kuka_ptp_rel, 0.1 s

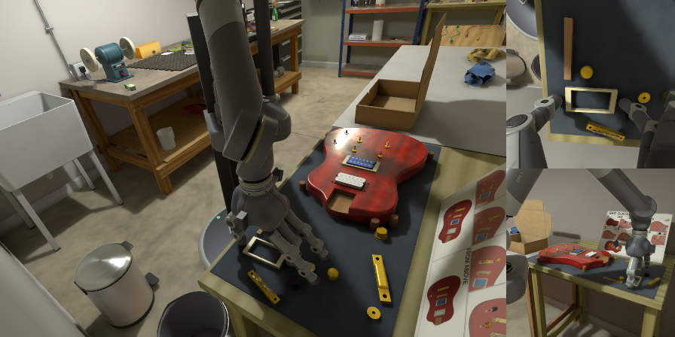R joints 10 28 5 102 -19 59 -64, 598 -54 887, 0 0 -100, 71 70 0, 103, tips 0 -64 176, 30 124 157, 0 62 178, -30 124 157. Torso joints 674. Base. Camera 995 -121 1386, -81 13 -58, 24 96 -11

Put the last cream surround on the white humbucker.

GRIP(97.7)
SET_thumb({thumb_x 0.0, thumb_y 1.0, thumb_z 0.0})
SET_middle({middle_x 0.0, middle_y -2.5, middle_z 0.0})
